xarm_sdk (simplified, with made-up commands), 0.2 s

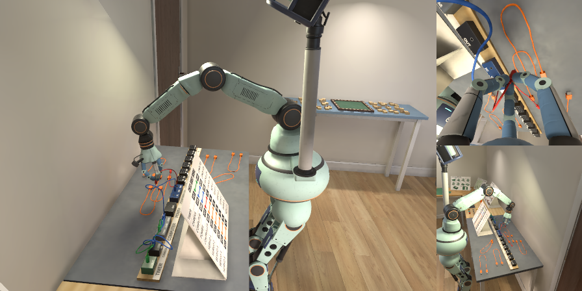R 543 150 121, -22 -2 -98, 55 -83 -11, 5, tips 0 -8 146, 13 7 146, -8 5 146. Base. Camera 200 1372 843, 6 -91 -41, -100 -8 4
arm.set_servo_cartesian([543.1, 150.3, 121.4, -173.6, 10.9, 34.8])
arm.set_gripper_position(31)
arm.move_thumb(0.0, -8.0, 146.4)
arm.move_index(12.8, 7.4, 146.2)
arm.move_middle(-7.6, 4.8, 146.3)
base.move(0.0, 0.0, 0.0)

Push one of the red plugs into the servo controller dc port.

arm.set_servo_cartesian([534.9, 146.3, 112.6, -172.3, 13.0, 35.0])
arm.set_gripper_position(0)
arm.move_thumb(0.0, -2.0, 143.4)
arm.move_index(6.8, 4.4, 143.2)
arm.move_middle(-1.7, 0.8, 142.3)
